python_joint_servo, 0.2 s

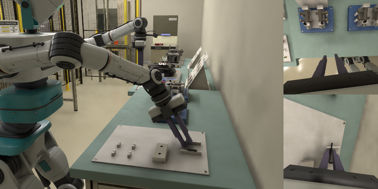R joints 103 19 -125 70 -96 50 155, 691 -164 877, 50 -6 -86, 86 -10 50, 15. L joints 95 63 -73 86 91 -112 -157, 469 420 1028, 0 0 -100, 0 -100 0, 34. Torso joints 331. Base. Camera 604 -969 1282, -9 96 -28, 100 9 0
right.servo_j([1.799, 0.324, -2.183, 1.223, -1.677, 0.868, 2.710])
right.gripper.move(0.015)
left.servo_j([1.654, 1.106, -1.266, 1.498, 1.580, -1.952, -2.743])
left.gripper.move(0.034)
torso.move(0.331)
base.move(0.000, 0.000, 0.000)

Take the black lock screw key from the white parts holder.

right.servo_j([1.794, 0.322, -2.183, 1.217, -1.678, 0.865, 2.708])
left.servo_j([1.654, 1.105, -1.266, 1.497, 1.580, -1.952, -2.744])
